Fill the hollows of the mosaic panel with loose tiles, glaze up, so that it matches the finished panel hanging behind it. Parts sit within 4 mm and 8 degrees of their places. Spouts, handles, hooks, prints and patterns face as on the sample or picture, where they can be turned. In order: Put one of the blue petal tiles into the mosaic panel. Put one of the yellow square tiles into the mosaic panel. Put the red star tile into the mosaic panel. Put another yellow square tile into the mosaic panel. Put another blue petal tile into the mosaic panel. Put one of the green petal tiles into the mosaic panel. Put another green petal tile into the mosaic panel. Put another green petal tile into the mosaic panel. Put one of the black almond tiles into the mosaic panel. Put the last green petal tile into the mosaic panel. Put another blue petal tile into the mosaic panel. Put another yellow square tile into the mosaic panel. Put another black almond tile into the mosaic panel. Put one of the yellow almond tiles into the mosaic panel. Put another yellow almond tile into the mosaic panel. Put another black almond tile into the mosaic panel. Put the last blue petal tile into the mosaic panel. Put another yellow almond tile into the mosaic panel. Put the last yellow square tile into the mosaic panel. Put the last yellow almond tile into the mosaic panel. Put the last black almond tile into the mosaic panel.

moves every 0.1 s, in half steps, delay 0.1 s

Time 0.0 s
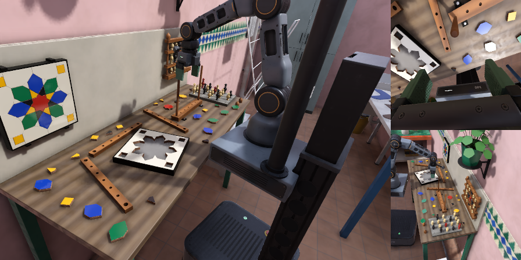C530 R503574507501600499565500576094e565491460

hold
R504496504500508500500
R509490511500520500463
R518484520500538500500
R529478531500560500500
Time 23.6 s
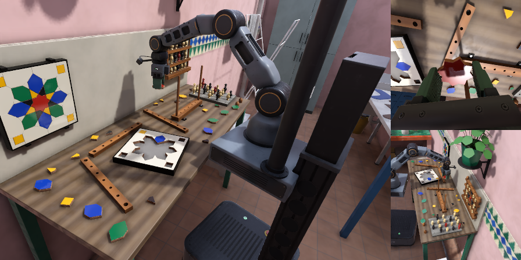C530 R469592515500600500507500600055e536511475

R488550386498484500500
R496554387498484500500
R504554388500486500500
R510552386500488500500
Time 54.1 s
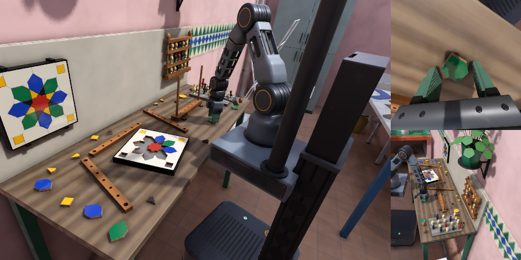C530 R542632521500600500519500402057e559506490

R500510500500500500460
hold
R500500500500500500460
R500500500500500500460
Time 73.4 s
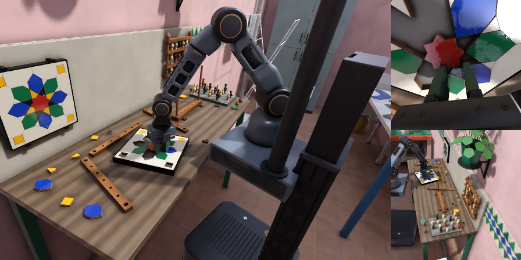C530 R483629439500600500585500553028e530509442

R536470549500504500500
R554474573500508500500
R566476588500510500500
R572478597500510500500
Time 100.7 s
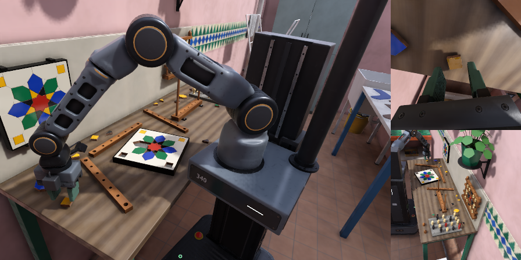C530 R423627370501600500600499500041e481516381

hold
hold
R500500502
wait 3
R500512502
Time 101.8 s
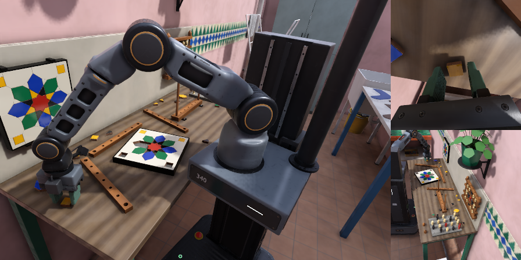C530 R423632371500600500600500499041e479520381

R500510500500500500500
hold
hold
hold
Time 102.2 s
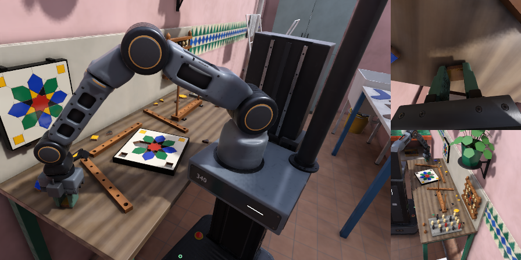C530 R423634371500600500600500499026e478520381

hold
hold
R505486510500502500500
R512470527500504500500
R527464559500506500500
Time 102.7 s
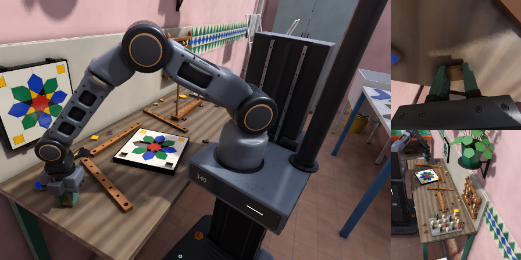C530 R424631374500600500600500498025e480517383

R542468588500510500500
R550476609500512500500
R556486617500514498500
R557492622500514498500
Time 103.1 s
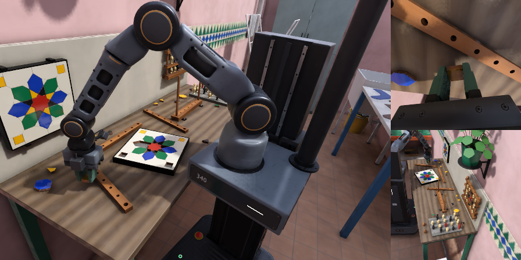C530 R435625395500600499599500490025e485508395

R555492621500514500500
R554494615502512500500
R551500605502512498500
R537508580502508498500
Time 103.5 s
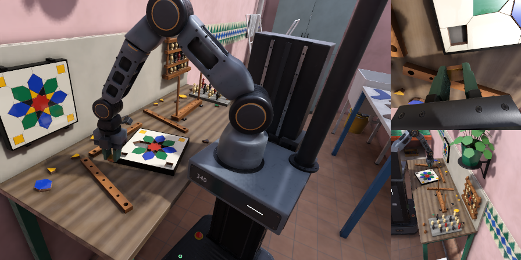C530 R445624417500600499598500481025e489504406

R523512552502506500500
R510510525
hold
hold
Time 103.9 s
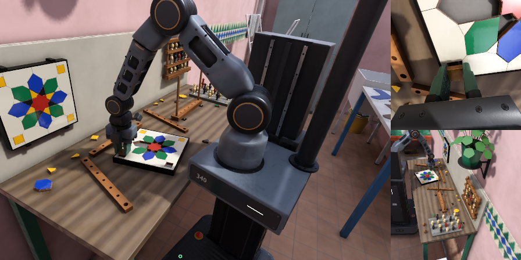C530 R449626427500600500597500477025e491504413

hold
hold
R502504500
R502510500
R502512500
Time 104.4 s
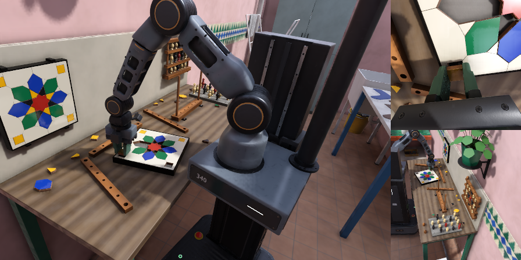C530 R449626427500600500597500477025e491504413

R500510500
R500508500500498500500
R500506500
hold
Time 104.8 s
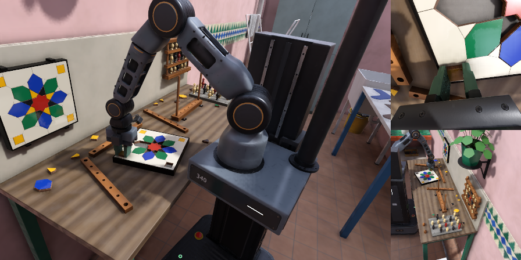C530 R449629427500600500598500478025e490506413

hold
R500500500
hold
R500500500500500500510
R500500500500500500508
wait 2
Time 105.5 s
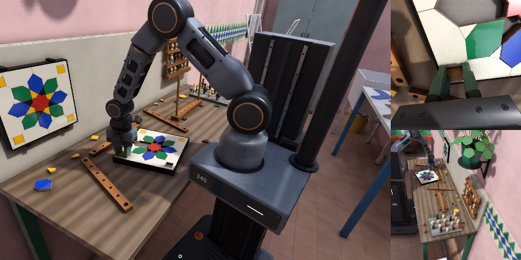C530 R449629427500600500598500478031e489506413

hold
hold
hold
hold
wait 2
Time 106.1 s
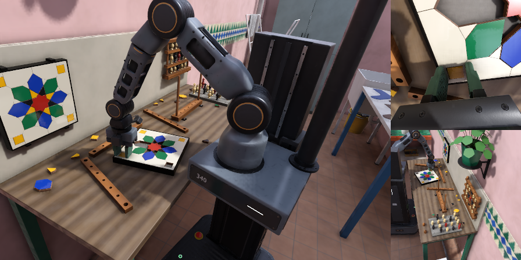C530 R449629427500600500598500478033e489506413

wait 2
R495488508
R488476517
R476472540
R462476565
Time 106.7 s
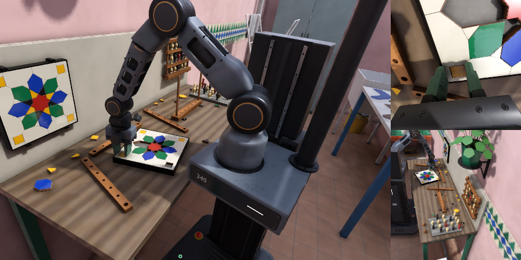C530 R448627429500600500598500478033e490505414

R450486584500502500500
R445494593
R443498597
R443502597
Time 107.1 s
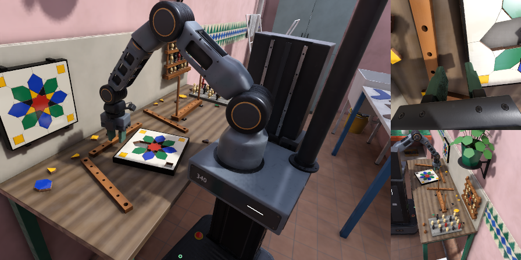C530 R438623445500600500597500477033e489511421

R448510588500502500500
R455516574
R467516555
R479512534
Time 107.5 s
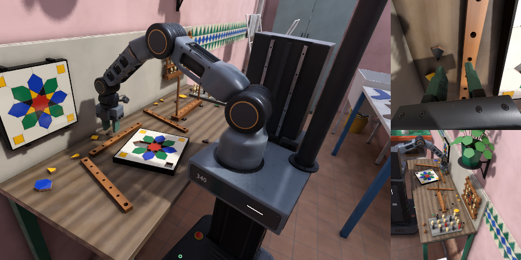C530 R426625464500600499597499476033e485525430

R488506517
hold
hold
hold
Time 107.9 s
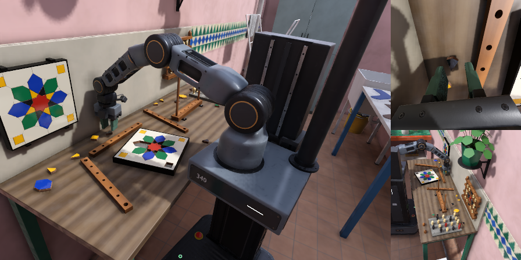C530 R423627469500600500597500476033e484531432

hold
hold
R500500498
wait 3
R498516504500494500500
R495530506500490500500
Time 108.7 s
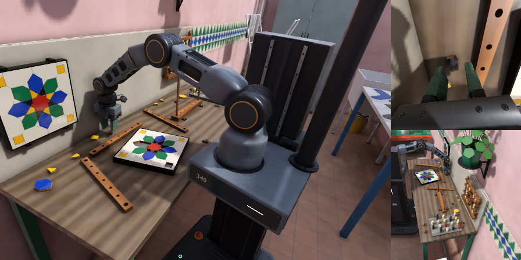C530 R423628469500600500598500478033e483532432

R495532506
R498522502500498500467
R502514500
R500508500
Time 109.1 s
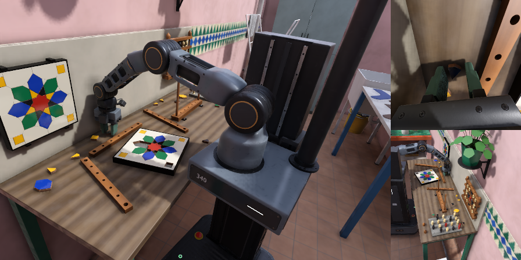C530 R422633469500600500598500481033e482536433

R500504500
hold
hold
hold
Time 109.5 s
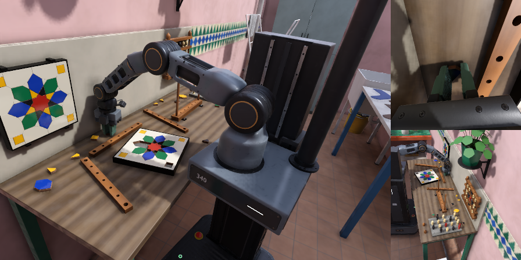C530 R422634469500600500598500481020e482536433

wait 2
R502486496
R509470493
R530460481
R553462465
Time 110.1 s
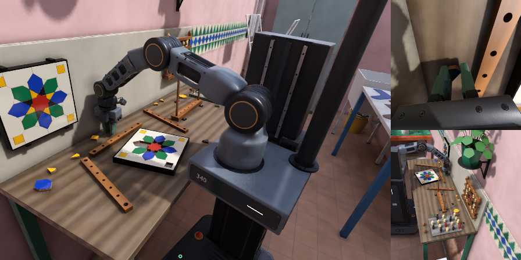C530 R424630468500600500598500481020e483533433

R573472448500502500500
R586484437
R592492434
R594496434500502498500
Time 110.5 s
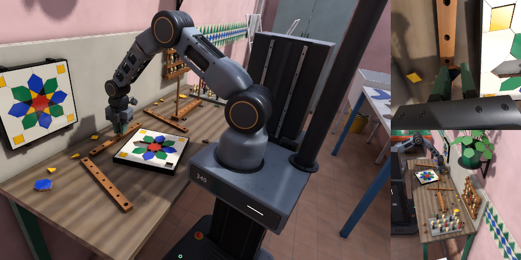C530 R440624457499600500598501480020e490515428

R596500434
R594502436498502498500
R586502439498502500500
R575504446
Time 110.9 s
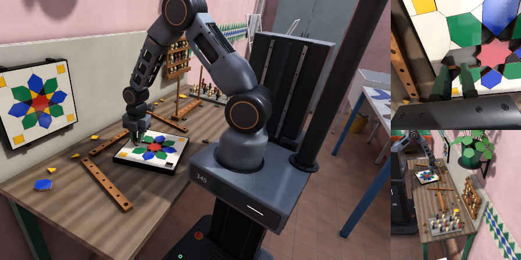C530 R461624443500600500598500479020e497502423

R556508461
R534512477
R515508489
hold
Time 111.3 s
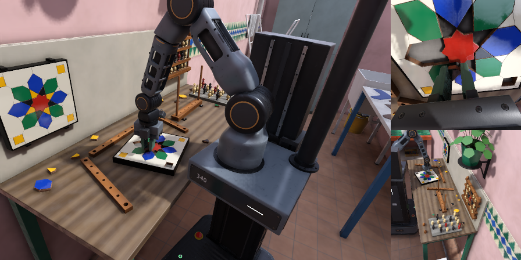C530 R471626436500600500598500478020e501498420

R500500500
hold
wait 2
R500506500500502500500
R498510498
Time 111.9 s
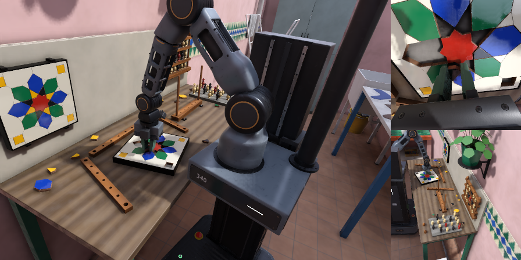C530 R472626436500600500598500478020e501498420

R498512498
R500512500
R500510500
R500506500
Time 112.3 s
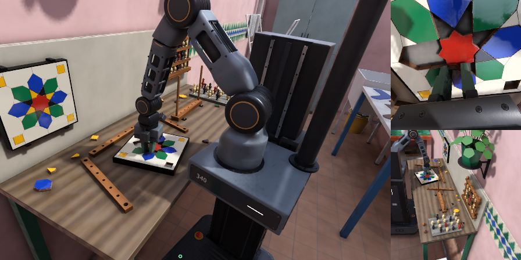C530 R471629436500600500597500477020e499500421

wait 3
R500500500500500500510
R500500500500500500508
hold
hold
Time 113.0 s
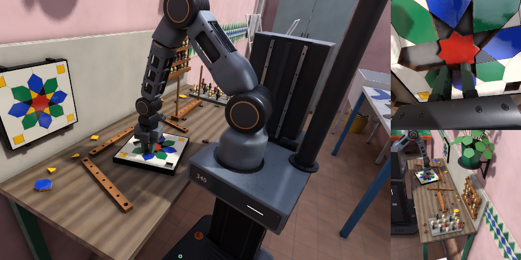C530 R471629436500600500597500478023e498501421

hold
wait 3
R492486499
R478474496500502500507
R453468490500504500500
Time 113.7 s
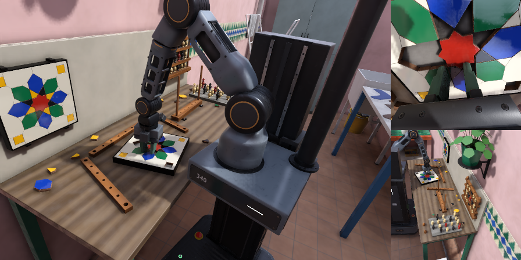C530 R471628436500600500597500477028e499500420

R425468485500504500500
R403478481500506500500
R391488480500506500500
R385496480500506500500
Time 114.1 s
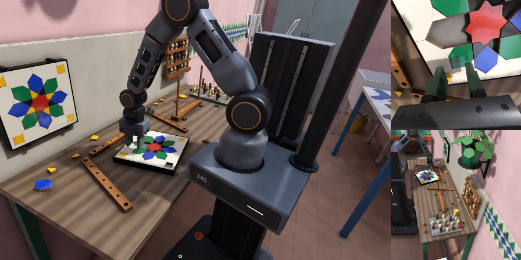C530 R453622432500600500596500473035e494502414

R386498478500506500500
R386500478500506500500
R387500480500506502500
R395500481500506502500
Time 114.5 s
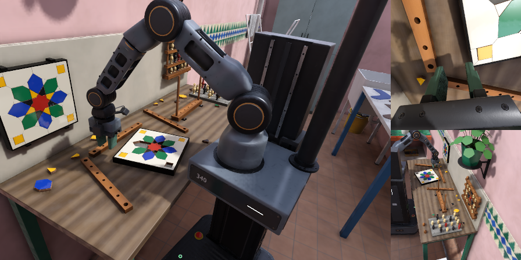C530 R431621428501600500595499470035e486510412

R409498482500506500500
R433498488
R457500492500502502500
R478500498
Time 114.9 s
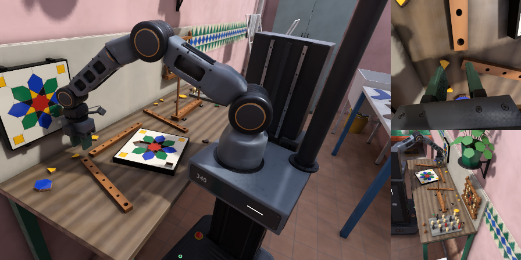C530 R411621424501600500594499466035e477523409

hold
R500500500
hold
hold
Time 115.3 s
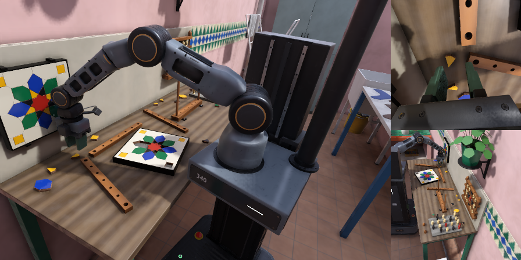C530 R409621424500600500594500466035e477524409

hold
R492520501
R484538501500502500500
R486542501
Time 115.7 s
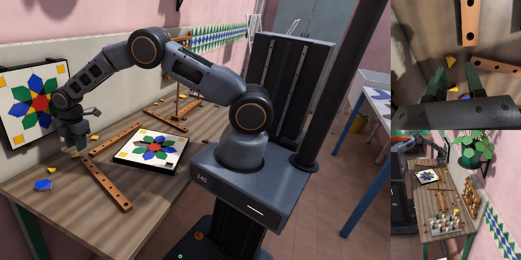C530 R408624424500600500594500465035e477525409

R494534499
R500530500
R500528500500500500466
R500520500
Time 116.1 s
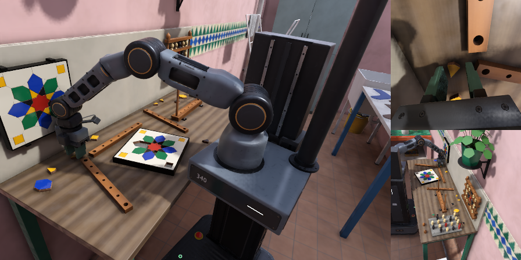C530 R406632424500600500594500465035e474533409

R500510500
R500504500
hold
hold
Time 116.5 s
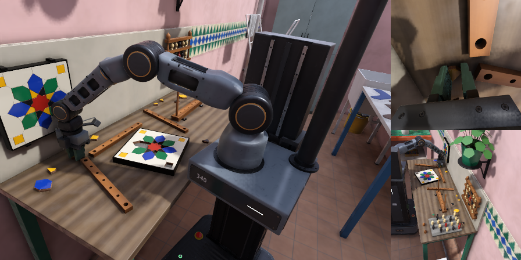C530 R406634424500600500594500465020e473534410

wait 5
R502502500
hold
hold
hold
R506486503
R514468505500504500500
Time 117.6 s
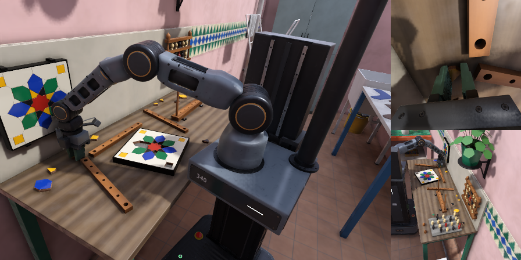C530 R407633424501600500594500465020e474533410

R539458512500512500500
R568462520500522500500
R594472527500528500500
R608484530498532500500
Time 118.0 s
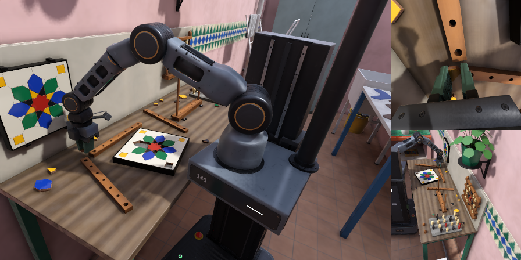C530 R421625428500600500588500452020e481518412

R612494532498534500500
R613500534500536498500
R614500532500536498500
R612500532500534500500
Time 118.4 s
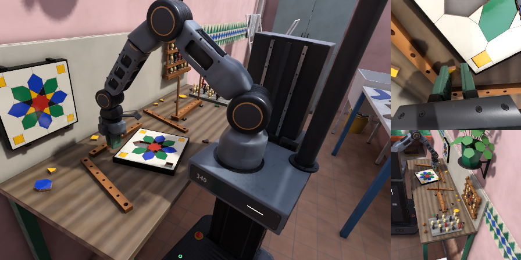C530 R442624434500600500574500433020e488508415

R606502530500532500500
R596504527500530498500
R570508520500522498500
R543512514500514498500
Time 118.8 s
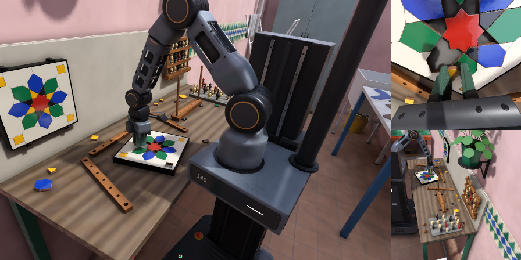C530 R464625440500600499557500418020e498501421

R520510506
hold
hold
hold
R498504498
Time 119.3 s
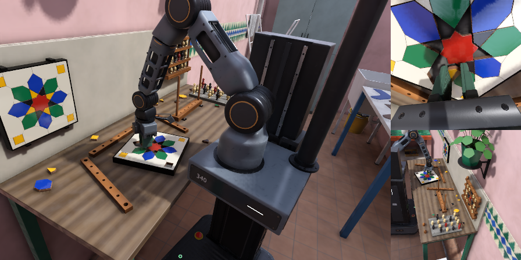C530 R467626442500600500553500415020e499501423

R498508498
R498510500
R498510500
R498508500
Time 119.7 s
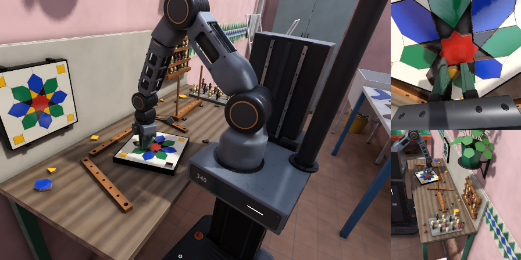C530 R467628441500600500553499415020e498502423

R500506500
hold
hold
hold
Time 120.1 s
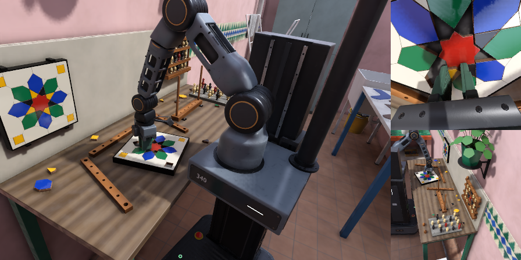C530 R467629441500600500553500415020e498503423

R500500500500500500510
R500500500500500500508
hold
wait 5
R492488495500496500500
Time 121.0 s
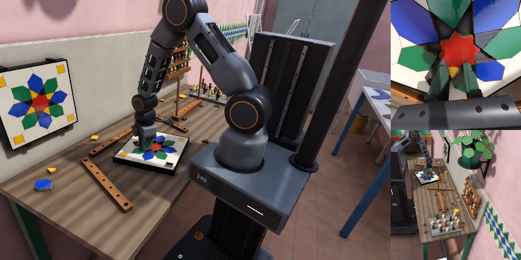C530 R467629441500600500553500415028e498503423

R483476490500488500507
R464470479500472500500
R445472469500456500500
R429478462500446500500
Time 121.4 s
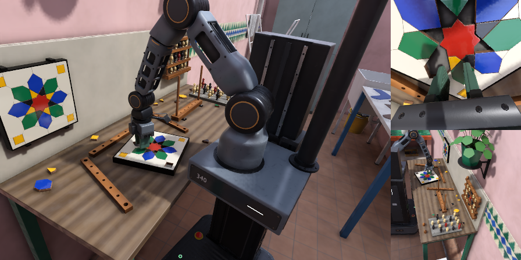C530 R462624438500600500565500424028e497500419

R423484459500440500500
R422490457500438500500
R420496455500438502500
R420500455500438502500
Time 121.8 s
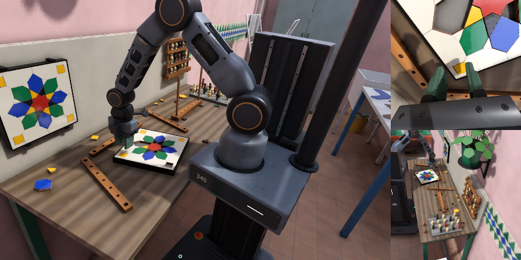C530 R445621429500600500592500460035e491504412

R420500457500438500500
R420500457500438500500
R420500455500438500500
R420500455500438502500
